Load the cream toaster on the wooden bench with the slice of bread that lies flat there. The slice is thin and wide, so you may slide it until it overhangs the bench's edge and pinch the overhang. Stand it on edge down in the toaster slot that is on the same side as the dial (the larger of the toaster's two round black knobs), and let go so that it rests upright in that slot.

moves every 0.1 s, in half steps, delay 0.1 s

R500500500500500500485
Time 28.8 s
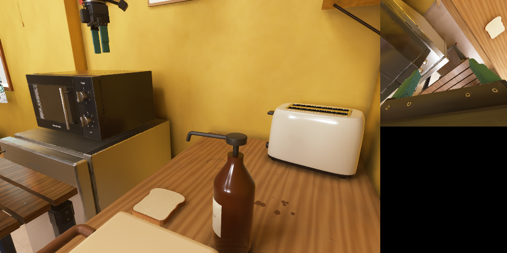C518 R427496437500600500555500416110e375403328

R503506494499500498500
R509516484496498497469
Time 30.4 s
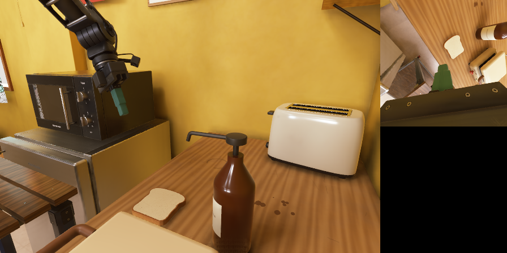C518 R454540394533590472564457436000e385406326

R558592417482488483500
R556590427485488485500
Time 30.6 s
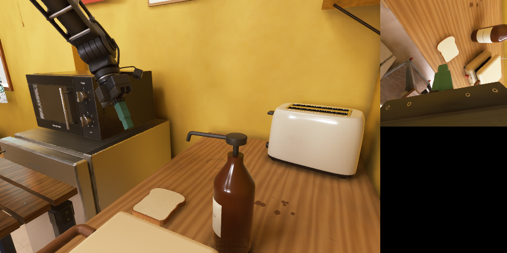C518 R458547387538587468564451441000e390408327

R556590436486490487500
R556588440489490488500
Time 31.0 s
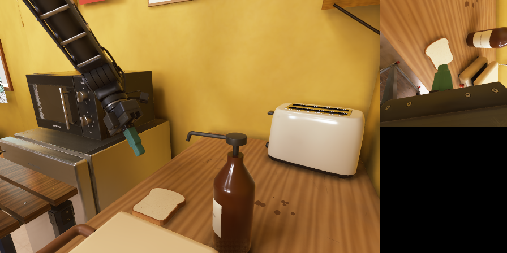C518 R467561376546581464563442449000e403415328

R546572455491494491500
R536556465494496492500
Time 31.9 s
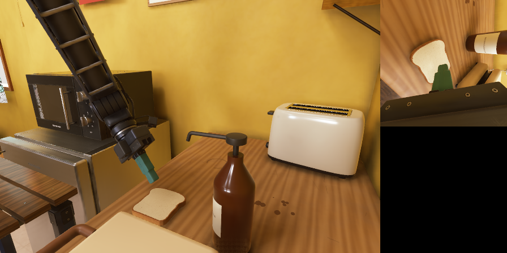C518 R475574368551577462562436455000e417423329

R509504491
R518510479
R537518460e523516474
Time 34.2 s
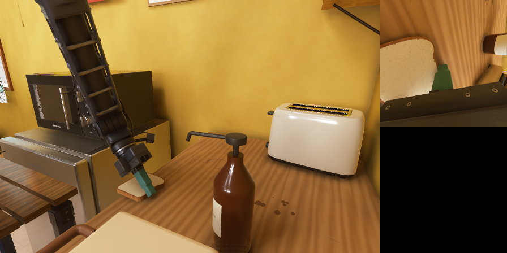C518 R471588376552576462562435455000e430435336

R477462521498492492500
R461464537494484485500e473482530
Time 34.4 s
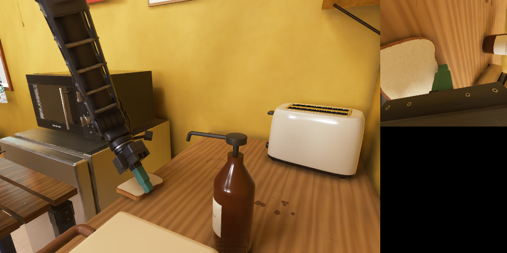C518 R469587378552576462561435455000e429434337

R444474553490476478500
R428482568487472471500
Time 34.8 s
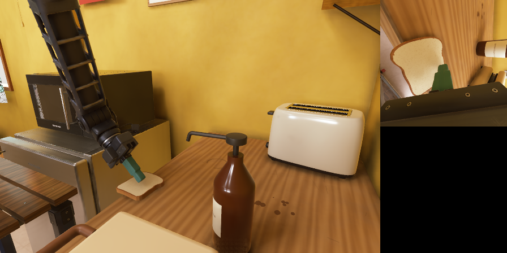C518 R462582385564569465559427464000e425432345

R423502568486464465540e505544615
R435510553487466466532
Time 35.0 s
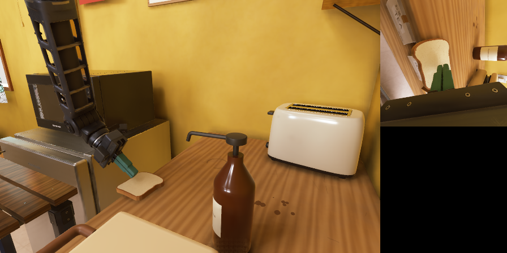C518 R456581391573561468554421473012e425434354

R450516538486468469500
R467518522489474476500
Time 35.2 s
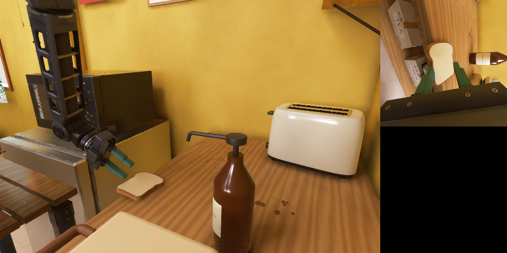C518 R450582396581552473549415481044e425438362

R477516512492480481500
R488510504
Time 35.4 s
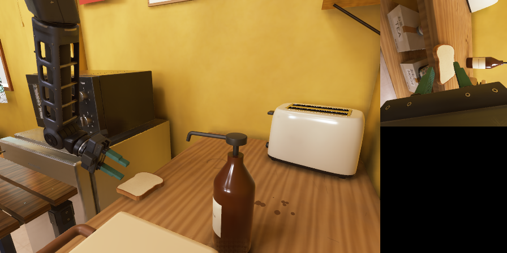C518 R447583398587545478544411488044e427442370

hold
R498502501
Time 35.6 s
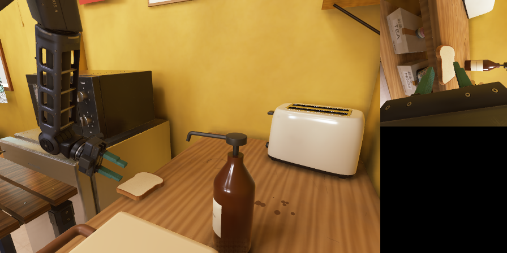C518 R446584398589541481540409491044e427445373

hold
hold
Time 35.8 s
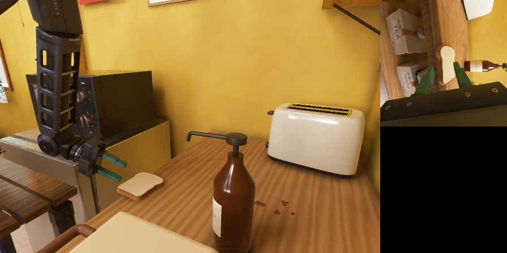C518 R445585399590541482540409492044e427445374

R501504497503498496500
R504510495508494494500
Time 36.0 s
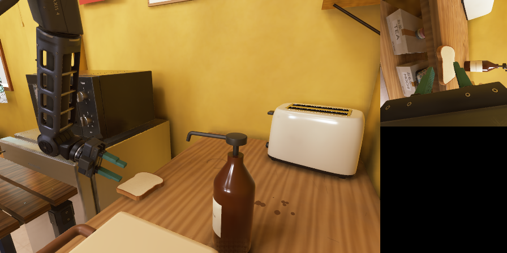C518 R445585399590541482540409492044e427446374

R509518491516490487500
R514524488522486481500
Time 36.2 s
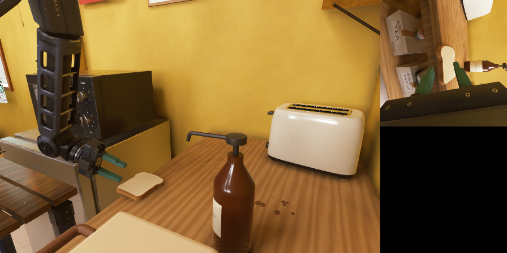C518 R445585398590540483539408491044e428447374

R521522484521486480500
R530518484517486482500
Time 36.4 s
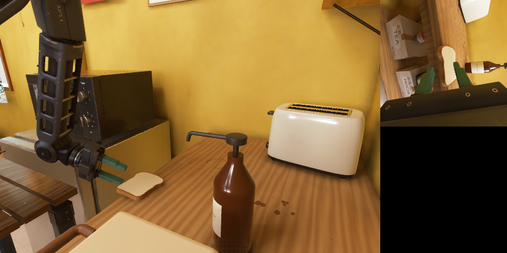C518 R447587397592536488535407487044e430450376

R538510486509490484500e529536498
R543506486502496487464
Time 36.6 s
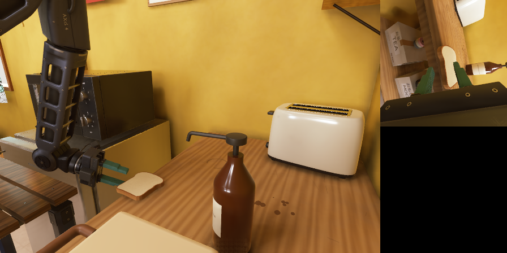C518 R449588396595532494530406483044e433454377

R538502491499498489500
R530500493
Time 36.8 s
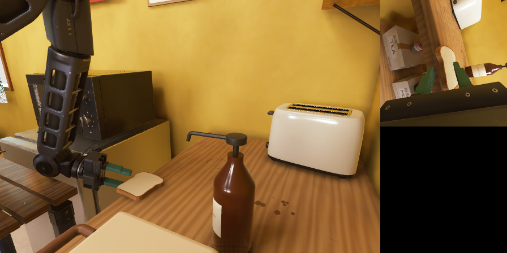C518 R452589395596528496527405483044e435456376

R517500498498500496500
R508498498
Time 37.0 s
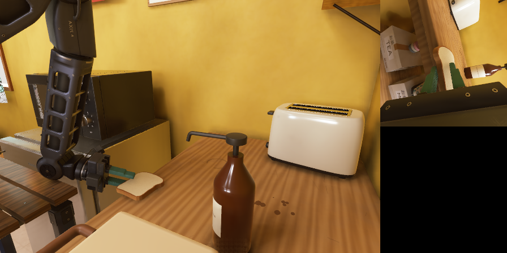C518 R455589395597526496525405483017e436457376

hold
hold
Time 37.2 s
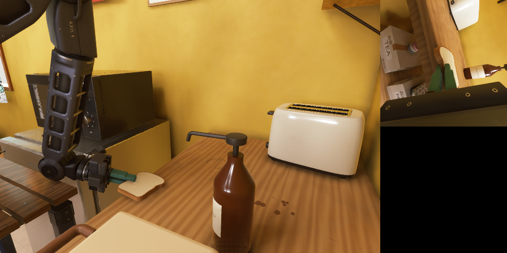C518 R456589394597525496524404484007e436457376

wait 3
R502490499504502503500
R504476498508504507497
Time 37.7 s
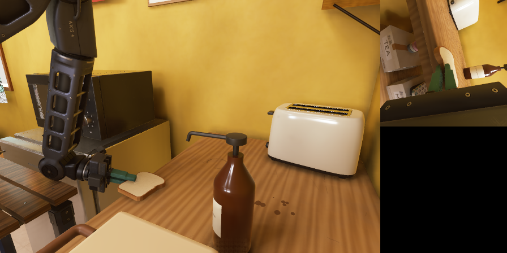C518 R456589394597525496524404484007e436457376

R506456494517510514500
R510444493522514520500
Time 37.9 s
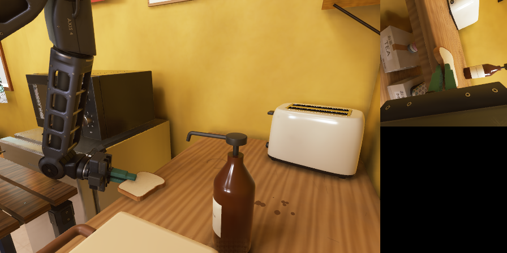C518 R456588394596526495525405482007e435455374

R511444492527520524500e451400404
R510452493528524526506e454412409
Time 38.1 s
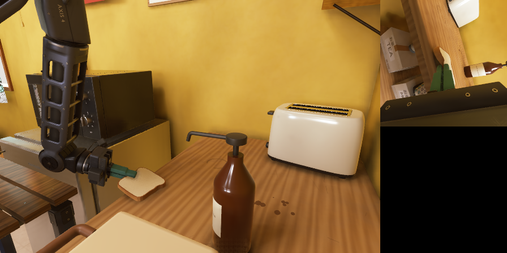C518 R456584394595531494529407476002e432448369

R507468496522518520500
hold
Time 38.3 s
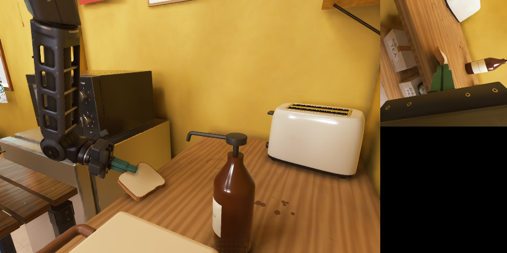C518 R457580393592538490533412467002e429440361

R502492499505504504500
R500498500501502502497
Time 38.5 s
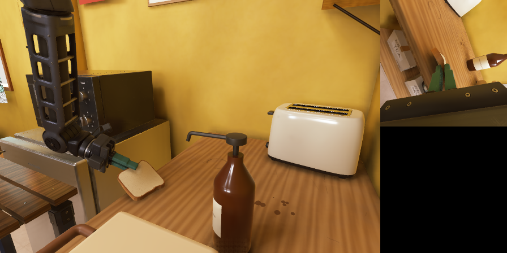C518 R458578393590543489536415462007e426437357

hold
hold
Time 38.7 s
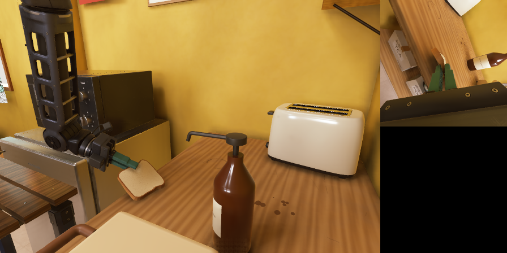C518 R458578393589543489536415461007e426436357

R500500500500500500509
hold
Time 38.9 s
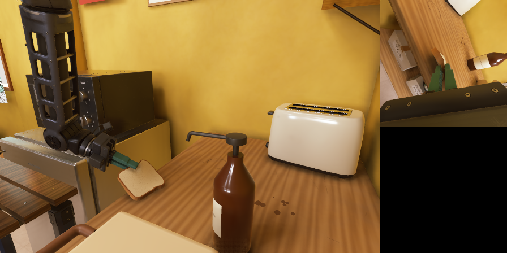C518 R458578393589543488536415461008e426436357

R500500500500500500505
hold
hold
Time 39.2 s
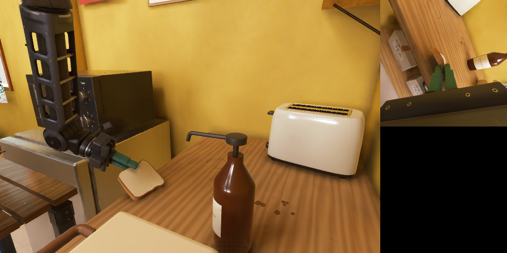C518 R458578393589543488536415461008e426436357

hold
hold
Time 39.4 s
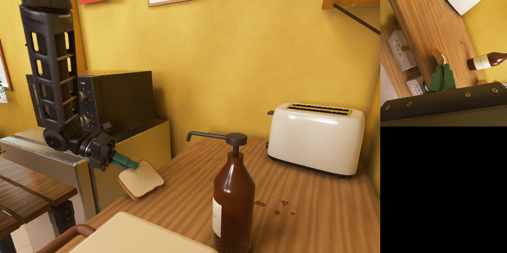C518 R458578393589543488536415461004e426436357

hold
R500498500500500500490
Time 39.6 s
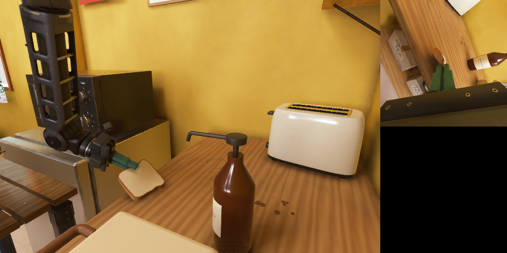C518 R458578393589543488536415461004e426436357

hold
R500498500500500500506
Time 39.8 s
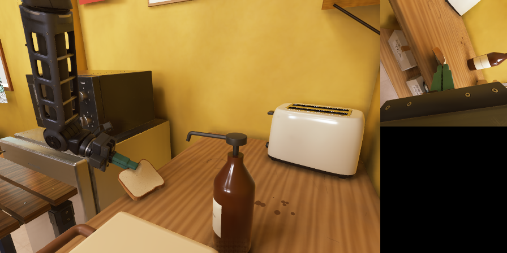C518 R458578393589543488536415461001e426436357

R500500500
hold
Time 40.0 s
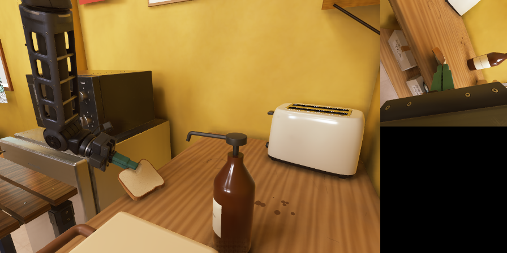C518 R458578393589543488536415461001e426436357

R500500500500500500497
hold
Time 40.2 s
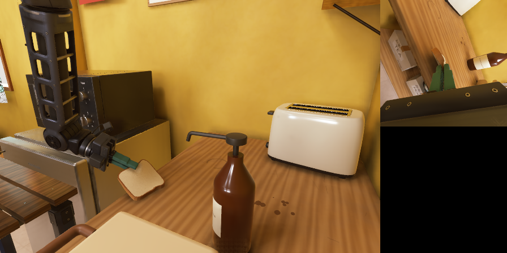C518 R458578393589543488536415461004e426436357

hold
R500498500500500500506
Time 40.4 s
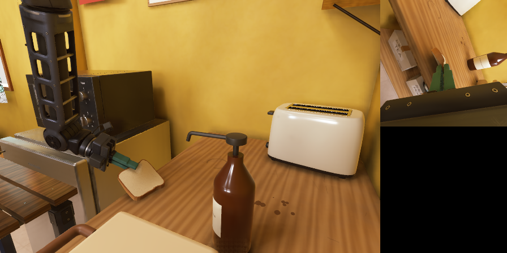C518 R458578393589543488536415461001e426436357

hold
hold
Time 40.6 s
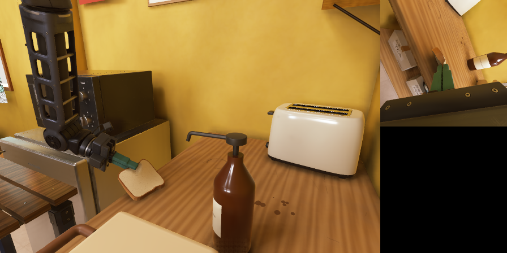C518 R458578393589543488536415461001e426436357

R502498499504504503495
R502496499507508505500
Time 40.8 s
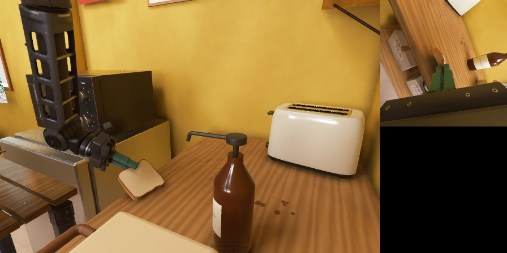C518 R458577393589543488536415461004e426436357

R504490495514514509500
R506484494519522515500
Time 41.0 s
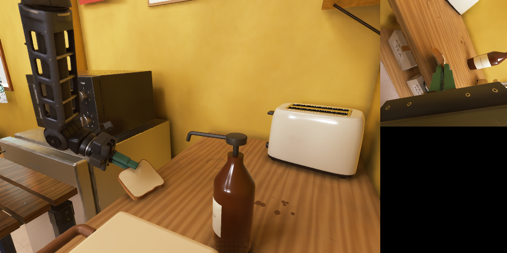C518 R458577393589545487536416459004e425435356

R508478494525528516500
R508476494527532520500
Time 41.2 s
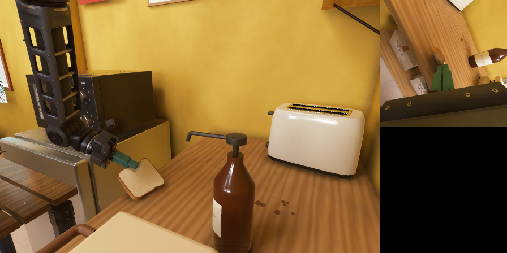C518 R458576392587548485537419454001e424433353

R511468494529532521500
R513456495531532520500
